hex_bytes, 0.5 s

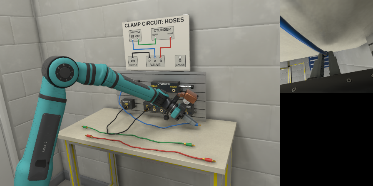R 251 461 1069, 75 58 -32, 39 0 92, 12. Camera 500, -2 25 97, 100 7 0

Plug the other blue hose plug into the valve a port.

7FF7715515C9AE459DFEE
